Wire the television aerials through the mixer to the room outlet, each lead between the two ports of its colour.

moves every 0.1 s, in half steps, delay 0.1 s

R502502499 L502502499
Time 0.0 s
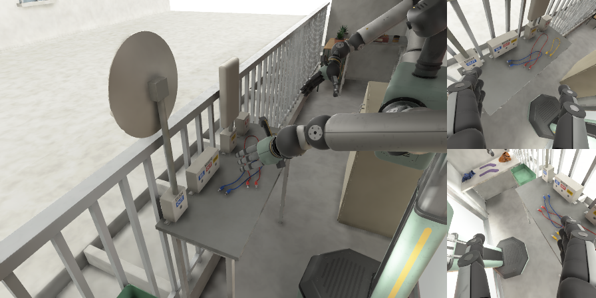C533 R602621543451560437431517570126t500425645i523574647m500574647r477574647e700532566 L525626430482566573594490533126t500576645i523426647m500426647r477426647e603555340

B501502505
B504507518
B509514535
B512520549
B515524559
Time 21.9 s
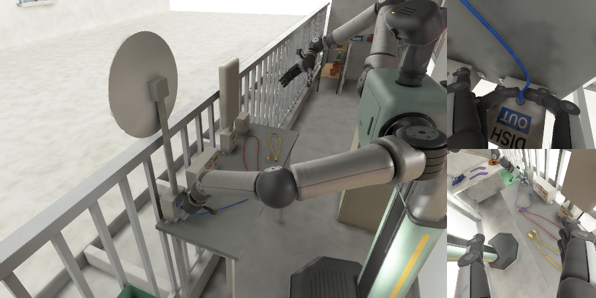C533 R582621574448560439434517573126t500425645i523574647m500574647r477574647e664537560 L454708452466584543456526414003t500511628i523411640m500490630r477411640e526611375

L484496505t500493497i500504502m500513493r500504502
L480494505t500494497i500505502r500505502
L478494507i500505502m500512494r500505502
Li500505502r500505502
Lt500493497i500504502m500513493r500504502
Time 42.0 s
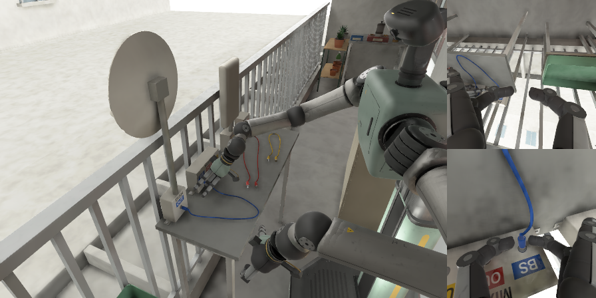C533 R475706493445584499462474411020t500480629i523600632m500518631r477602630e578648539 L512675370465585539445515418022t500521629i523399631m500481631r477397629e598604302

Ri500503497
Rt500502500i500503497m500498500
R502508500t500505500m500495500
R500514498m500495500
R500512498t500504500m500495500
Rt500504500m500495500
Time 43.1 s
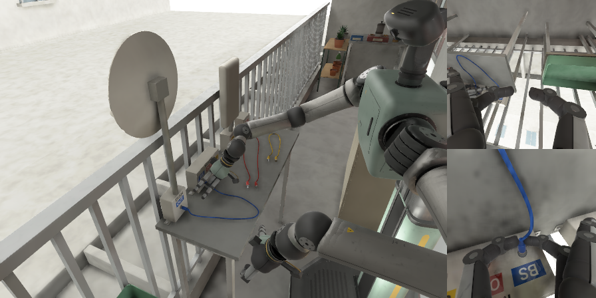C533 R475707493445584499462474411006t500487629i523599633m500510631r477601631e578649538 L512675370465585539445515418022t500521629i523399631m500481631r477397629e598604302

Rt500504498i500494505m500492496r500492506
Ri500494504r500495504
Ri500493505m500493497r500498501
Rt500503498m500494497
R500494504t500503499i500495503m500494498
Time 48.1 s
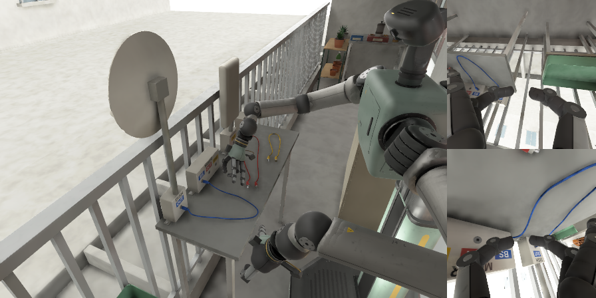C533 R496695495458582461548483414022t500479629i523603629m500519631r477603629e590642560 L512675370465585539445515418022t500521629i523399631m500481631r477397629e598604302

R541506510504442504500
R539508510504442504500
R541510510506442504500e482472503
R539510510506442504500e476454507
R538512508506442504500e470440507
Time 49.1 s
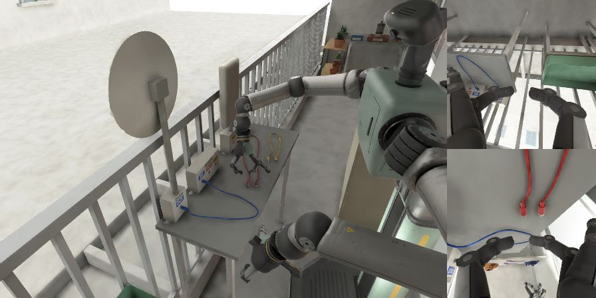C533 R518699500506585448600494502022t500479629i523603629m500519631r477603629e580621563 L512675370465585539445515418022t500521629i523399631m500481631r477397629e598603302

R512536503502470502500e471492471
R504532500502482502500
R502520498502490500500
hold
R502500500
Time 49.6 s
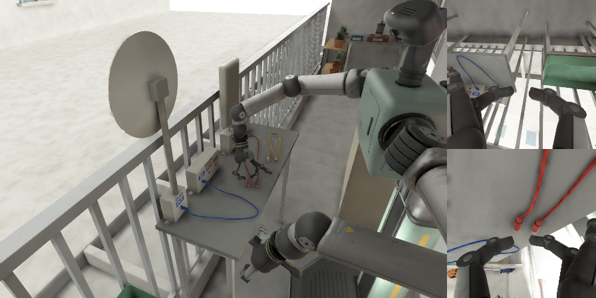C533 R521707501517587453596495526022t500479629i523603629m500519631r477603629e573618557 L512675370465585539445515418022t500521629i523399631m500481631r477397629e598603302

hold
hold
hold
R502504502500504500500
R500508502500508500500
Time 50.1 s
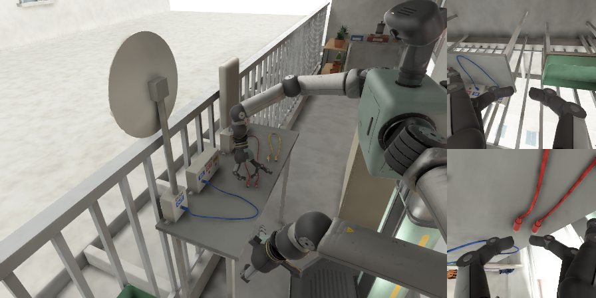C533 R521707501518587454596495527022t500479629i523603629m500519631r477603629e573618556 L512675370465585539445515418022t500521629i523399631m500481631r477397629e598603302

R500516502500514502500
R498520502500518502500
R500528502500516500500
R500530500498512500500
R500530500
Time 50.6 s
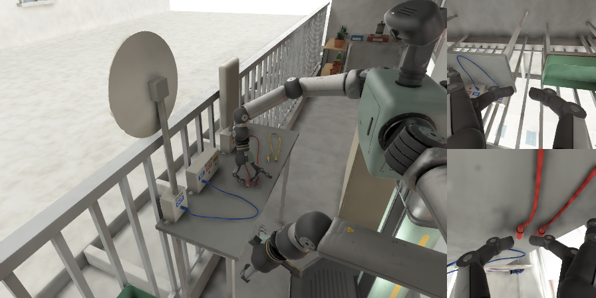C533 R520712501512587452599495514022t500479629i523603629m500519631r477603629e576622559 L512675370465585539445515418022t500521629i523399631m500481631r477397629e598603302

R502524502
R502514500
Ri500499502
hold
hold
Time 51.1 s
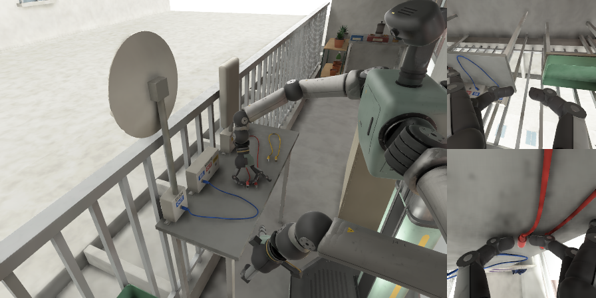C533 R520715501511587451599495513022t500480628i523605627m500519630r477603629e577624558 L512675370465585539445515418022t500521629i523399631m500481631r477397629e598603302

Ri500499500
Rt500502501i500498502m500497500
Rt500504501m500495500
Ri500499501
Rm500495500
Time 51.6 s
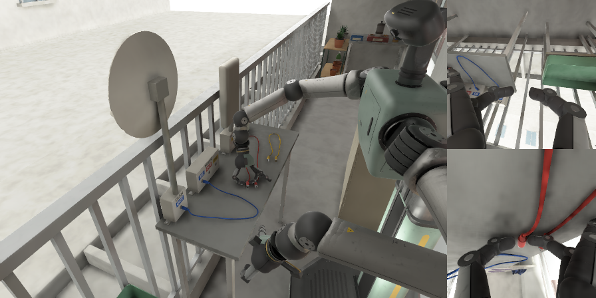C533 R520715501511587451599495513017t500482628i523604628m500516630r477603629e576624558 L512675370465585539445515418022t500521629i523399631m500481631r477397629e598603302

Rt500503501m500495500
Rm500495500
Rt500503500m500498500
Rt500503498i500498502m500494496r500499501
Rt500511493i500495504m500480486r500495504
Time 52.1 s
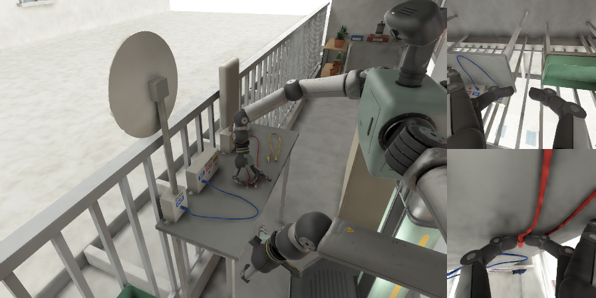C533 R520715501511587451599495513010t500484629i523604628m500512631r477603629e576624558 L512675370465585539445515418022t500521629i523399631m500481631r477397629e598603302

Rt500518487i500492507m500471475r500494505
Rt500520485i500493506m500469474r500494505
Rt500522484i500494505m500468473r500494505
Ri500494505r500494505
R504510502500500502500r500493505
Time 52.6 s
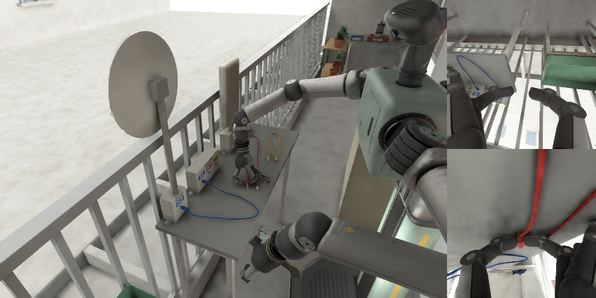C533 R520715501511587451599494513008t500485628i523603628m500511630r477595635e576624558 L512675370465585539445515418022t500521629i523399631m500481631r477397629e598603302

Ri500494505r500493504
Rr500493504
Rr500493504
R504502500r500493504
R504490500r500493504
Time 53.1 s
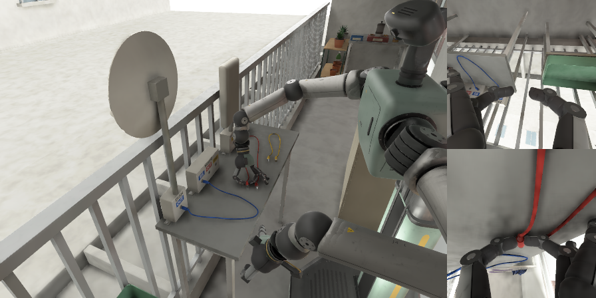C533 R520715501511587452599495513008t500485628i523603628m500511630r477585642e576624558 L512675370465585539445515418022t500521629i523399631m500481631r477397629e598603302

R502472500
R500452502498504500500i500494505r500496501
R496448502494514496500t500519485i500494505m500471476r500497501
R490462502490528492500t500516488i500494505m500475481r500495502
R484476503486540491500t500513491i500493505m500480486r500493503
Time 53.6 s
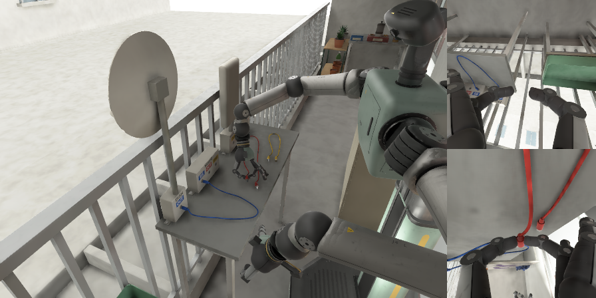C533 R519705501509585448600493505007t500485629i523595636m500510630r477578645e578621561 L512675370465585539445515418022t500521629i523399631m500481631r477397629e598603302

R480480503483548489500t500511493i500493504m500483490r500496502
R478480503481552487500i500493504r500499500
R480482503481550487500t500512492i500493504m500482488r500503499
R480484503481550489500t500511493i500493504m500484490
R478488503481552489500i500494503r500503499
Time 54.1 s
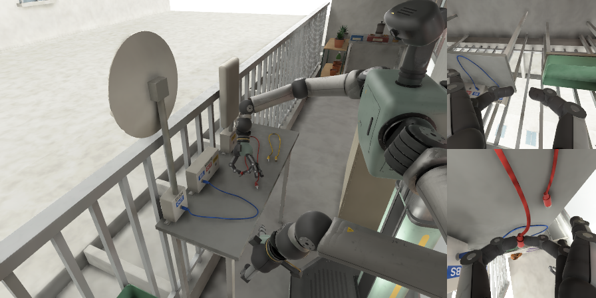C533 R513700501492576436591479464008t500485629i523585642m500510630r477575647e587625567 L512675370465585539445515418022t500521629i523399631m500481631r477397629e598603302

R480492501481552487500r500502499
R480494501481552487500i500497501
R480498501481552489500
R480502501481552489500i500498501
R480508501481552487500t500513491m500480487
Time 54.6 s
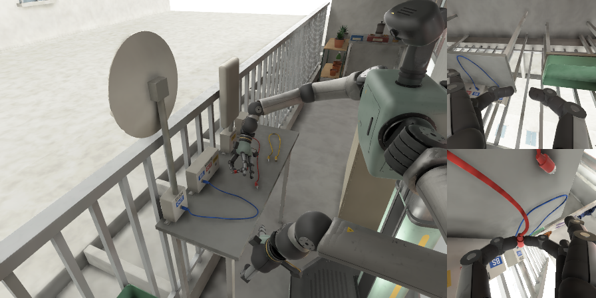C533 R506697502468567433561461431008t500485629i523579645m500510630r477577645e599633571 L512675370465585539445515418022t500521629i523399631m500481631r477397629e598603302

R480512499481550487500t500511493m500484490
R480514499483550489500
R480514499483552489500e526526497
R480516499481552489500
R480518499481552487500t500512492m500482488
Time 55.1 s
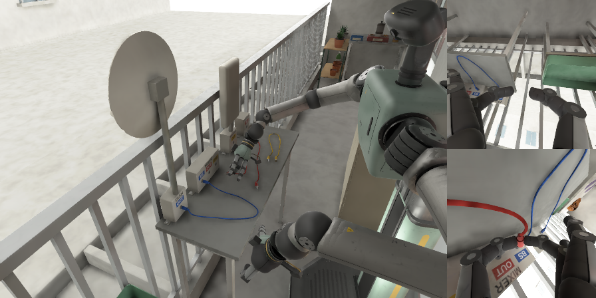C533 R500700502445562444518443420008t500485629i523578645m500510630r477577645e607641571 L512675370465585539445515418022t500521629i523399631m500481631r477397629e598603302

R480518499483548487500t500514490m500479485
R478518499485546489500t500517488m500476482
R474516503488540493500t500516488i500499500
R468514508490532494500t500513491i500497501m500481487r500498501
R467508516494520496500t500512492i500498501m500482489
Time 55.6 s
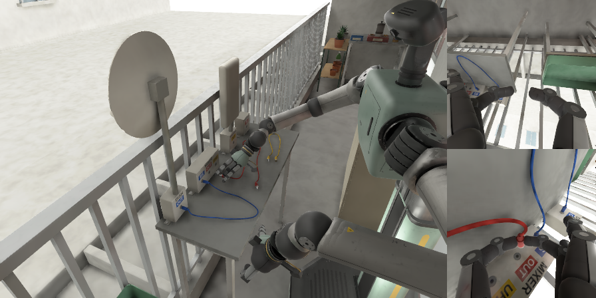C533 R492704503432562461480432429008t500485629i523577646m500510630r477577645e609650566 L512675370465585539445515418022t500521629i523399631m500481631r477397629e598603302

R471508513496510496500t500511493i500500499m500484490r500499500
R475504513498506498500i500501499r500501500
R480502511i500502499
R488500507
hold
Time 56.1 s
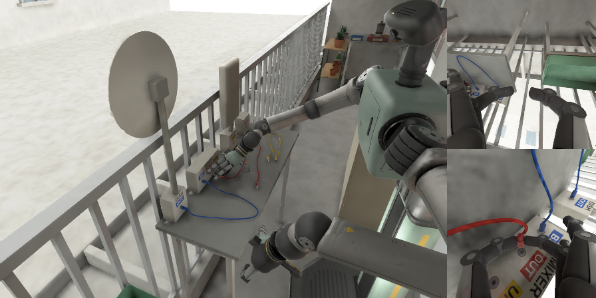C533 R485706506430562465472431433008t500485629i523577645m500510630r477577646e605651562 L512675370465585539445515418022t500521629i523399631m500481631r477397629e598603302

hold
hold
Ri500513493r500513492
Ri500522487r500521487
Ri500522486r500522486
Ri500515488r500516488
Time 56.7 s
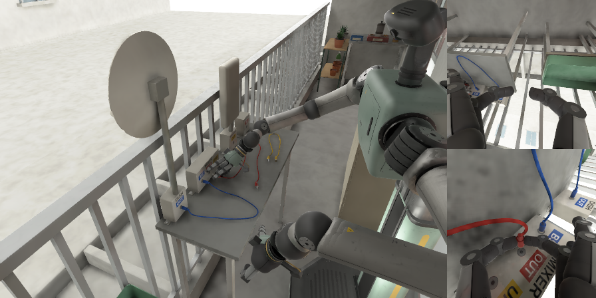C533 R485705506430562465472431433008t500485629i523593637m500510630r477592638e604651562 L512675370465585539445515418022t500521629i523399631m500481631r477397629e598603302

hold
hold
hold
hold
hold
R498498504
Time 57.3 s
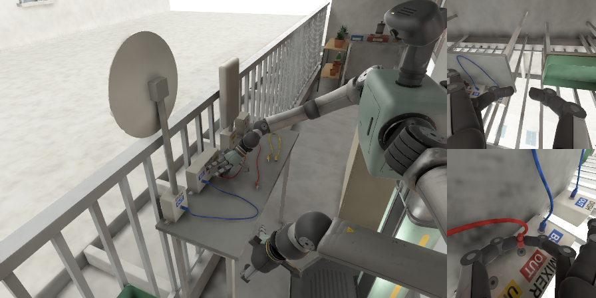C533 R485705506430562465472431433008t500485629i523603628m500510630r477603628e604651562 L512675370465585539445515418022t500521629i523399631m500481631r477397629e598603302

R496496508500498500500
R492496510
R492498510
R492500506
R494500504
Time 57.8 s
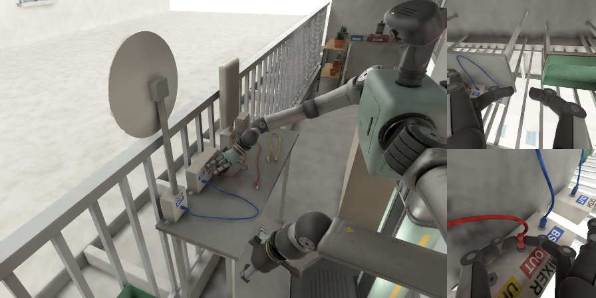C533 R483705508430562464473431433008t500485629i523603628m500510630r477603628e603650562 L512675370465585539445515418022t500521629i523399631m500481631r477397629e598603302

hold
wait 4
R500502500
R498502502
R496500502
R496500502
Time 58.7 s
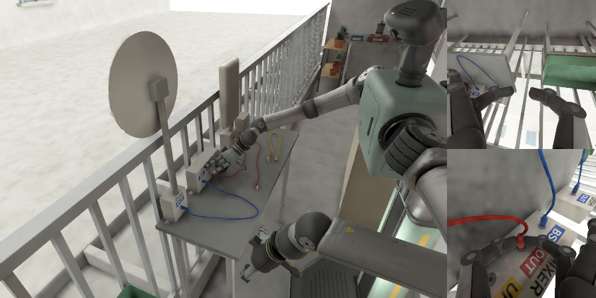C533 R482705508430562464473431433008t500485629i523603628m500510630r477603628e602650562 L512675370465585539445515418022t500521629i523399631m500481631r477397629e598603302

R498500502
R498500504
R496500504
R494500504
R492500504
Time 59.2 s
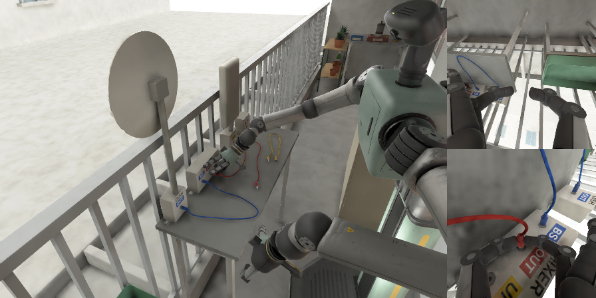C533 R481705509430562464473431433008t500485629i523603628m500510630r477603628e601650562 L512675370465585539445515418022t500521629i523399631m500481631r477397629e598603302

R492500506
hold
R494498504
hold
hold
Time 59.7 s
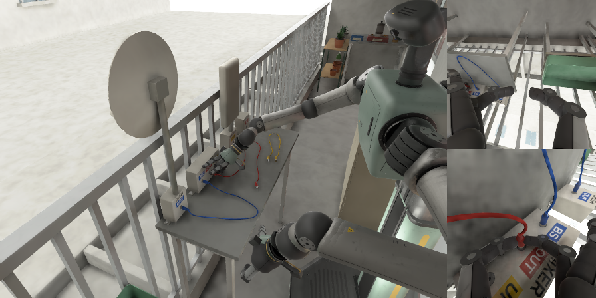C533 R480705509431562464473431433008t500485628i523603628m500511631r477603628e600650561 L512675370465585539445515418022t500521629i523399631m500481631r477397629e598603302

R492498506
R490496508
R488496509
R486498509
R488500507
R490498504
